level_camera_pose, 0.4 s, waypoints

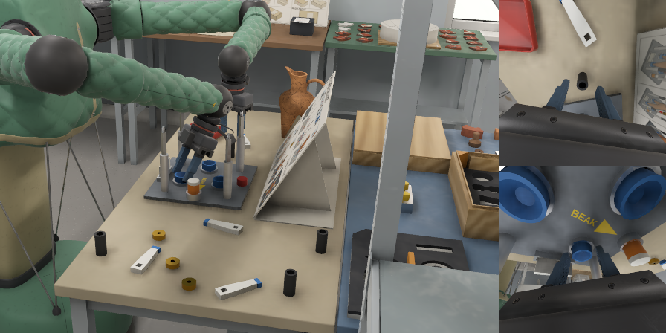R -152 714 1485, -40 88 -26, 54 0 -84, 49. L -28 674 1695, 0 100 0, 80 0 -60, 49. Camera 752, 1 42 91, 100 -3 0
R462678621460588474554500416049 L493669674500600500580500440049

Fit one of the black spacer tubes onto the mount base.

L492679673500600500580500440049
